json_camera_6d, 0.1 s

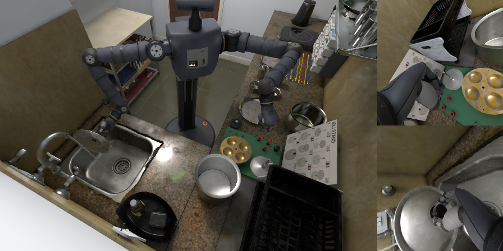R -523 64 1061, -19 73 -66, -74 34 59, 30, tips 16 27 124, 24 71 126, 6 74 125, -10 43 56, -22 42 51. L 373 19 959, -1 59 81, -34 -76 55, 0, tips 21 -44 80, 17 -47 124, 6 -44 75, -10 -40 66, -22 -39 60. Base. Camera 1028, 1 -59 -81
{"right": {"position": [-0.523, 0.064, 1.061], "rotation": [-0.651, -0.593, -0.473, -0.736, 0.341, 0.585], "gripper": 0.030, "thumb": [0.016, 0.027, 0.124], "index": [0.024, 0.071, 0.126], "middle": [0.006, 0.074, 0.125], "ring": [-0.010, 0.043, 0.056], "little": [-0.022, 0.042, 0.051]}, "left": {"position": [0.373, 0.019, 0.959], "rotation": [-0.939, 0.270, -0.214, -0.344, -0.761, 0.550], "gripper": 0.000, "thumb": [0.021, -0.044, 0.080], "index": [0.017, -0.047, 0.124], "middle": [0.006, -0.044, 0.075], "ring": [-0.010, -0.040, 0.066], "little": [-0.022, -0.039, 0.060]}, "base": [0.000, 0.000, 0.000]}

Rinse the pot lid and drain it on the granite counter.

{"right": {"position": [-0.521, 0.060, 1.062], "rotation": [-0.675, -0.571, -0.467, -0.717, 0.357, 0.599], "gripper": 0.016, "thumb": [0.020, 0.056, 0.114], "index": [0.022, 0.055, 0.121], "middle": [0.006, 0.060, 0.121], "ring": [-0.010, 0.043, 0.056], "little": [-0.021, 0.041, 0.051]}, "left": {"position": [0.373, 0.019, 0.959], "rotation": [-0.939, 0.270, -0.214, -0.344, -0.761, 0.550], "gripper": 0.000, "thumb": [0.021, -0.044, 0.080], "index": [0.017, -0.048, 0.125], "middle": [0.006, -0.044, 0.074], "ring": [-0.010, -0.040, 0.066], "little": [-0.022, -0.039, 0.060]}, "base": [0.000, 0.000, 0.000]}
